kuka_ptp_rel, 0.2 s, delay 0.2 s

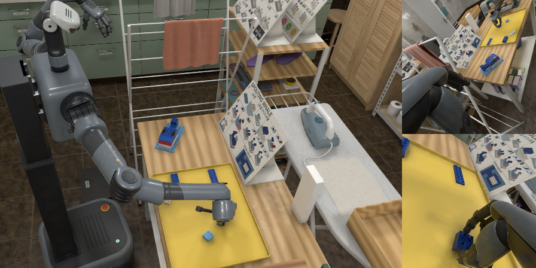R joints 9 78 -24 74 119 -53 -68, 487 -547 829, 0 0 -100, 74 67 0, 17, tips 17 23 124, 26 70 125, 6 44 75, -13 40 67. L joints -28 63 78 131 125 -106 -20, 280 410 1205, 0 0 -100, -66 75 0, 96, tips 17 13 122, 29 -106 123, 6 -107 125, -18 -107 121. Torso joints 685. Base. Camera -72 -1281 2129, 37 63 -68, 89 -44 7

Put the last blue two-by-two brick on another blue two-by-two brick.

R: GRIP(0.1)
R: SET_thumb({thumb_x 1.3, thumb_y 11.5, thumb_z -3.4})
R: SET_index({index_x -1.2, index_y -10.3, index_z -3.3})
R: SET_middle({middle_x 0.0, middle_y -0.3, middle_z -2.1})
R: SET_ring({ring_x 0.1, ring_y 0.0, ring_z -2.6})
